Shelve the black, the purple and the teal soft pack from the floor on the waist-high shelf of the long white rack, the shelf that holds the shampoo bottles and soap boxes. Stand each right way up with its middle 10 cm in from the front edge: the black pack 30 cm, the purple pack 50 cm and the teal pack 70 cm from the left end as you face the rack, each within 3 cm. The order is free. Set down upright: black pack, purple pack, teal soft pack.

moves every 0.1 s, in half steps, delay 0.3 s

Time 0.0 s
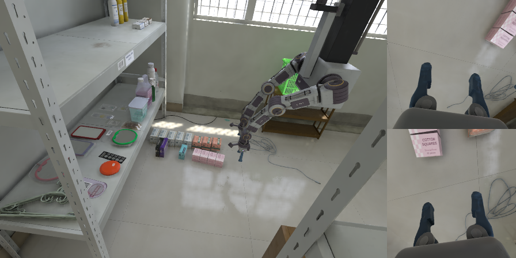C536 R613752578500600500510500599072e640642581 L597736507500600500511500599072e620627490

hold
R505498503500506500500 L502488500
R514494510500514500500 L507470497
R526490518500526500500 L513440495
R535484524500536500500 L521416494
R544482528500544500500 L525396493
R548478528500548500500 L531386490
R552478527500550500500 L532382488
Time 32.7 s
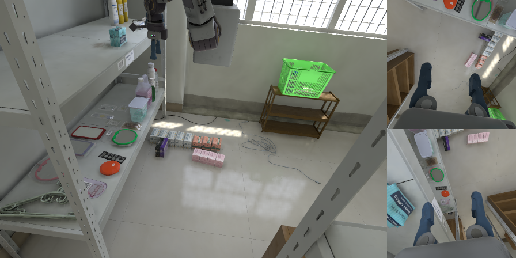C536 R456555538499600500599501490072e493488582 L466570473500600500510500600072e488482425

B513473500
B516467500
B514471500
B508484500
hold
hold
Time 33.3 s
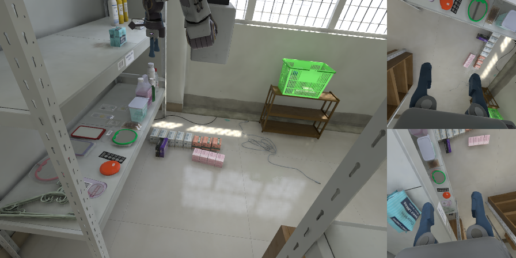C536 R452555550499600500599501490072e488488595 L461570484500600500510500600072e484482437

hold
hold
hold
hold
hold
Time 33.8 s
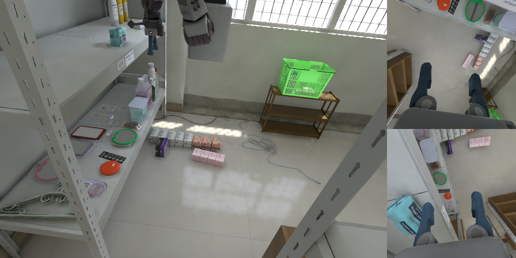C536 R451555552499600500599501490072e488488596 L461570486500600500510500600072e483482438

R500502500 L500502500
R500508500e500508500 L500508500e500508500
R500518500e500518500 L500516500e500518500
R500526500e500528500 L500526500e502528500
R500534500e500534500 L500534500e502536500
R500540500e500542500 L500542500e500542500
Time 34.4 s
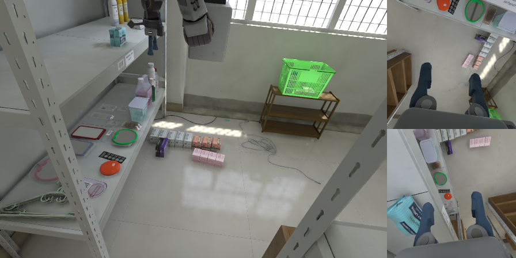C536 R451556552499600500599501490072e488490596 L461570486500600500510500600072e483483439

R500550500e500548500 L500550500e498548500
R500558500e498554500 L500558500e496552503
R500564500e496558503 L500564500e493556503
R500562500e496558503 L500562500e494556503
R500560500e498556502 L500560500e496556503
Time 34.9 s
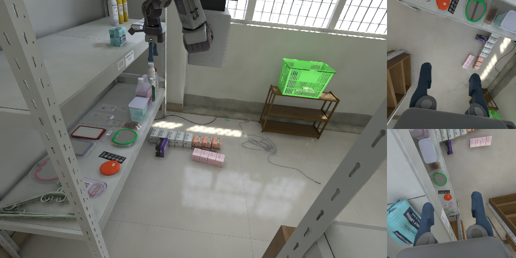C536 R451564552499600500599501490072e488498596 L461578486500600500510500600072e483492439

R500556500e500554500 L500556500e500554500
R500554500e500554500 L500554500e500554500
R500552500e500554500 L500554500e500554500
R500554500e500554500 L500554500e500554500
R500552500e502554500 L500552500e502554500
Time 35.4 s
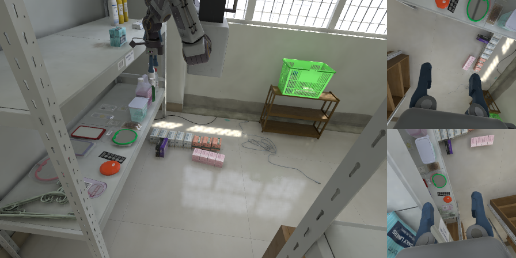C536 R451577552499600500599501490072e487510596 L460591486500600500510500600072e482503439

R500554500e500554500 L500554500e502554500
R500552500e502554500 L500552500e502554500
R500556500e500554500 L500556500e500554500
R500554500e500554500 L500554500e500554500
R500554500e500554500 L500554500e500554500
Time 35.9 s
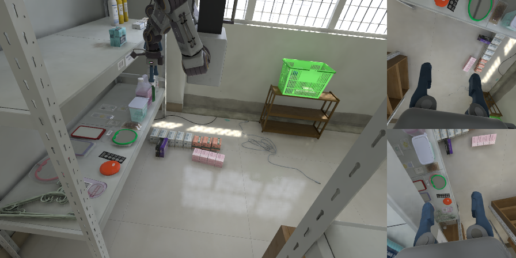C536 R451588552499600500599501490072e487521596 L460602486500600500510500600072e482515439

R500556500e498556500 L500554500e498554500
R500556500e500554500 L500554500e500554500
R500554500e500554500 L500554500e500554500
R500552500e502554500 L500554500e500554500
R500552500e500554500 L500552500e502554500
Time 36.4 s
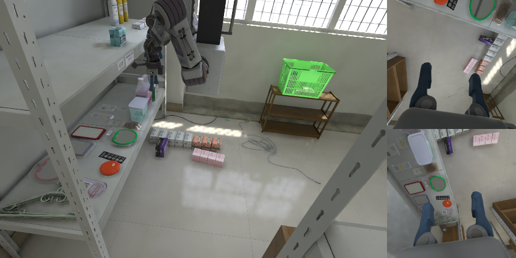C536 R451599552499600500599501490072e487532596 L460613486500600500510500600072e482526439

R500552500e500554500 L500552500e502554498
R500556500e500554500 L500554500e500554500
R500554500e500554500 L500554500e498554500
R500554500e500554500 L500554500e500554500
R500552500e502554500 L500552500e502554500
